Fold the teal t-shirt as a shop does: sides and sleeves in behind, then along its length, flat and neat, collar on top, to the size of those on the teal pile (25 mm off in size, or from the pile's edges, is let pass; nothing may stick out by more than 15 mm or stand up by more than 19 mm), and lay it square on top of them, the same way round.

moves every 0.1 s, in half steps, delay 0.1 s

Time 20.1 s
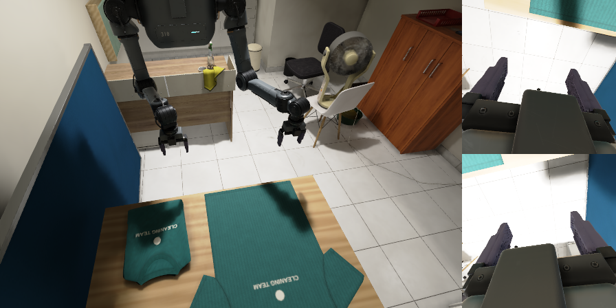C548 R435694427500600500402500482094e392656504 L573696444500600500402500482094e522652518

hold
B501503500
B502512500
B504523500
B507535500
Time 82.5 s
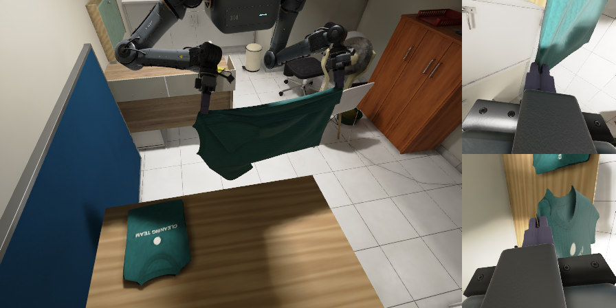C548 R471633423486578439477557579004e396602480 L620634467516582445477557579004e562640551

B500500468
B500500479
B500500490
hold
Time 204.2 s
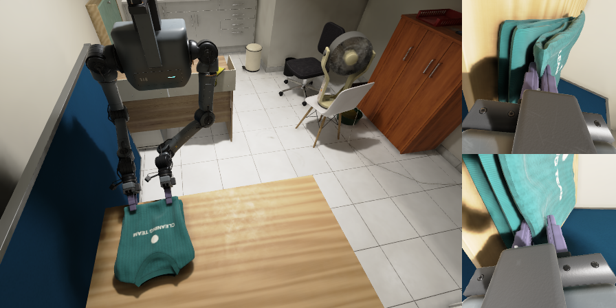C548 R382748379525547415511411455026e340702510 L424749389521547414511412455008e464699497

R512502500500506502500
R510500498
R506500499500500500500
hold
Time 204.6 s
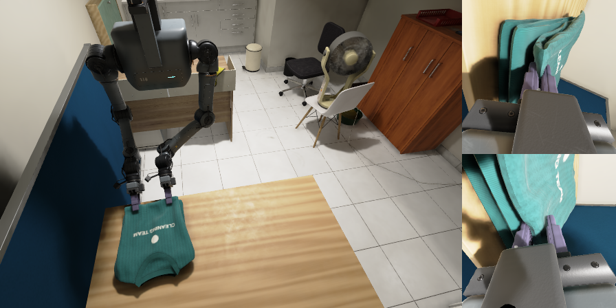C548 R385749380520547414511412454026e344703510 L424749389521547414511412455008e464699497

hold
hold
R500500500500500500490
R500500500500500500474
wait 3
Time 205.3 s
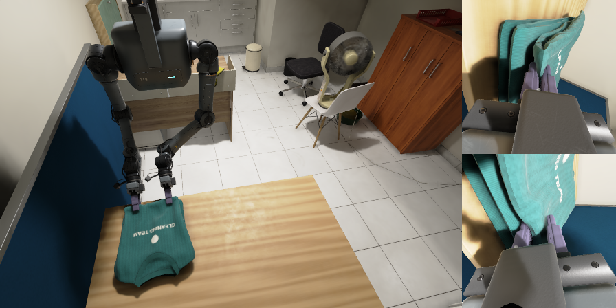C548 R385749380520547414511412455023e344703510 L424749389521547414511412455008e464699497

hold
hold
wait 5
R500498498 L500496498
R501496496 L501494496
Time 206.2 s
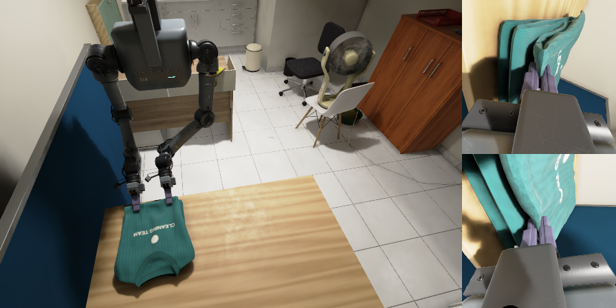C548 R385749379520547414511412455007e344703510 L424749389521547414511412455008e464699497

R501492494 L502492491502500502500
R502490491502500500500 L502490491
R503486487502500502500 L503486487502500502500
R505482485502500502500 L505484483
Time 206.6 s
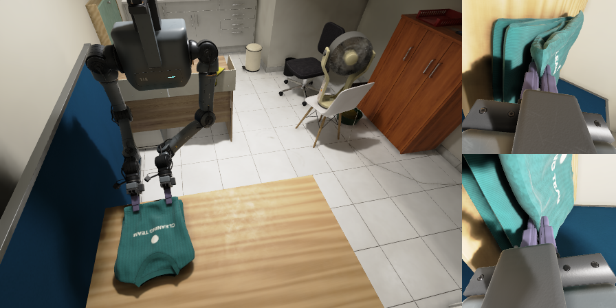C548 R386747378520548414511412454007e344703508 L424747388520548415511412453008e464698496

R504480481504500501500 L506480480502500502500
R505476476 L506476478504500501500
R507472474504500499500 L507472474504502501500
R507470472506500501500 L507470472504502501500
